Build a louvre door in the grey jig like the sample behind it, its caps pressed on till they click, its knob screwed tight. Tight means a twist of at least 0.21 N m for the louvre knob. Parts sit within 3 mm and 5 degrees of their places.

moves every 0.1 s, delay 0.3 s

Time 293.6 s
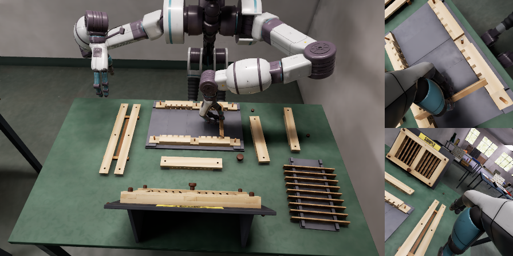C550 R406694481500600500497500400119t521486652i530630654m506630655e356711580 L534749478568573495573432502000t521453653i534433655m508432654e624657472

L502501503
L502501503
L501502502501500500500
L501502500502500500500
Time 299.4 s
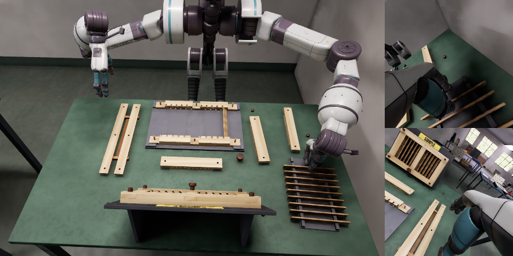C550 R405694481500600500497500400119t521486652i530630654m506630655e356711580 L630752412499598480491480402009t522457653i533428655m509428655e662671497

L500512499500500499500
L500508500
hold
hold
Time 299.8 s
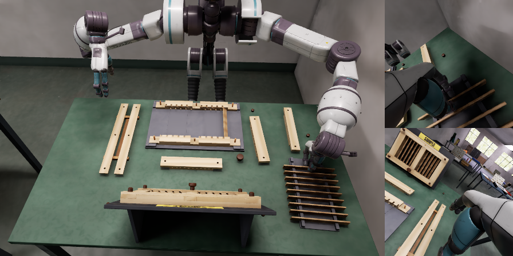C550 R405694481500600500497500400119t521486652i530630654m506630655e356711580 L630755412499598480491480402009t522457653i533428655m509428655e662673496

hold
Lt500497500i500504500m500503500
Lt500495500i500505500m500505500
Li500506500
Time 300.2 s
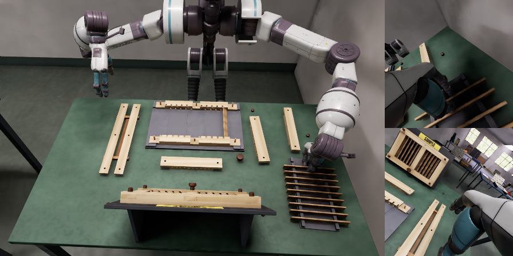C550 R405694481500600500497500400119t521486652i530630654m506630655e356711580 L630757412500598480491480402009t522457653i533428655m509428655e662674496

Lt499500500i500502500m500501500
Lt500494498i499504498m500503498
Lt501487495i499506497m500505497
Lt502482493i498508496m499508496
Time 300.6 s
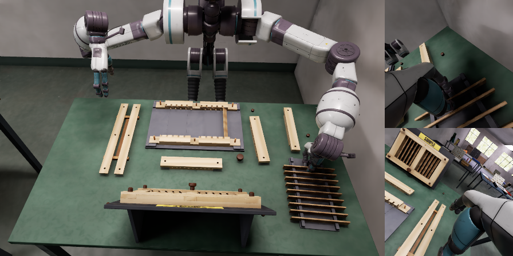C550 R405694481500600500497500400119t521486652i530630654m506630655e356711580 L630757412500598480491480402004t522455654i534431655m509431655e662673496

Lt502483494
Li498509497m499508496
hold
Lt502485495
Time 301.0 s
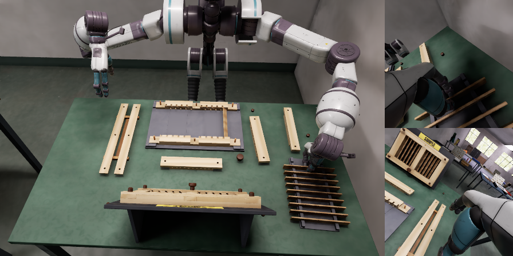C550 R405694481500600500497500400119t521486652i530630654m506630655e356711580 L630757412500598480491480402001t522452652i533432654m509431654e662674496

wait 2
L500492499
L500483499
L500476500e501488501
L499473502500498500500
L492465505498494500500
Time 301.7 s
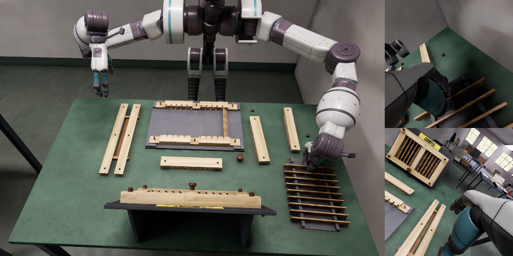C550 R406694481500600500497500400119t521486652i530630654m506630655e356711580 L630755412500598480491480402000t522452652i533432655m509432654e662673496

L483461512496489501500
L467470522494485501500e513488514
L454485531494482500500e512492514
L445495537494480500500e511496513
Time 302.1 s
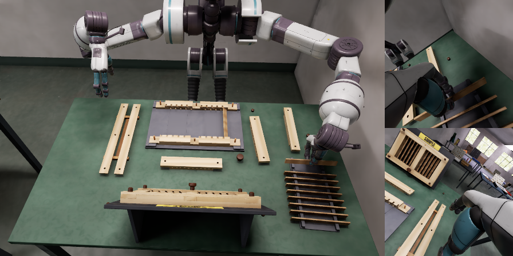C550 R405694481500600500497500400119t521486652i530630654m506630655e356711580 L628743413502598478496478402000t522452652i533432655m509432654e663669498

L442497537492478500500e508497509
L442500538492476499500e506497507
L442500537492474499500e502496502
L442497537492473498500
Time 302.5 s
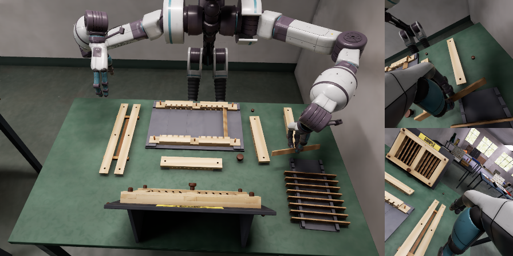C550 R405693481500600500496500400119t521486652i530630654m506630655e356711580 L609736425509595470520468407000t522452652i533432655m509432654e668665504

L442499537492473497500
L441500536493473496500e484493483
L440500535493473496500e475489476
L440499535494473495500e466485470
